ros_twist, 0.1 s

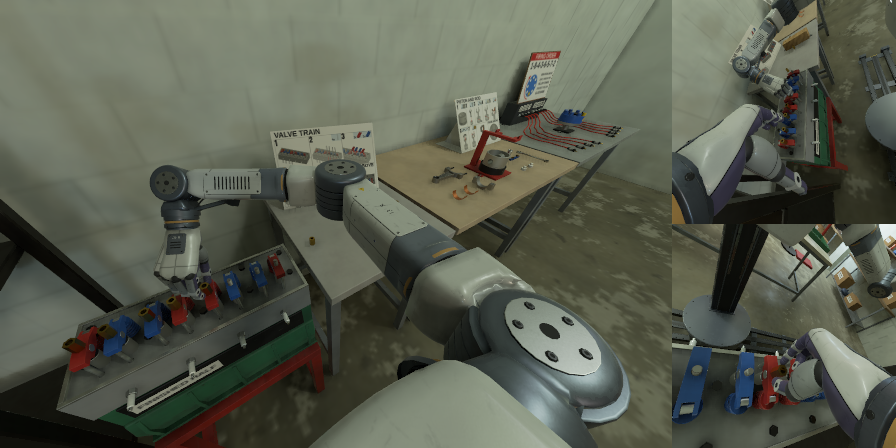R 521 -15 123, 0 2 -100, -82 57 1, 12, tips 15 28 124, 15 66 125, 6 43 74, -10 40 66, -22 39 59. L 410 285 320, 1 0 -100, -34 94 0, 96, tips 15 12 123, 21 -106 124, 4 -106 125, -13 -107 122, -28 -104 102. Base. Head -40 40. Camera 116 -54 547, 59 -49 -65, -64 -77 0

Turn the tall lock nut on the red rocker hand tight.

right_twist: {linear: {x: 0.000, y: 0.000, z: 0.000}, angular: {x: 0.02, y: 0.04, z: 0.95}}
right_gripper: {position: 0.006}
right_thumb: {thumb_x: 0.000, thumb_y: 0.000, thumb_z: 0.000}
right_index: {index_x: 0.000, index_y: 0.000, index_z: 0.000}
right_middle: {middle_x: 0.000, middle_y: 0.000, middle_z: 0.000}
right_ring: {ring_x: 0.000, ring_y: 0.000, ring_z: 0.000}
right_little: {little_x: 0.000, little_y: 0.000, little_z: 0.000}
left_twist: {linear: {x: 0.000, y: 0.000, z: 0.000}, angular: {x: 0.00, y: 0.00, z: 0.00}}
left_gripper: {position: 0.096}
left_thumb: {thumb_x: 0.000, thumb_y: 0.000, thumb_z: 0.000}
left_index: {index_x: 0.000, index_y: 0.000, index_z: 0.000}
left_middle: {middle_x: 0.000, middle_y: 0.000, middle_z: 0.000}
left_ring: {ring_x: 0.000, ring_y: 0.000, ring_z: 0.000}
left_little: {little_x: 0.000, little_y: 0.000, little_z: 0.000}
cmd_vel: {linear: {x: 0.000, y: 0.000}, angular: {z: 0.00}}
head: {pan: 0.00, tilt: 0.00}
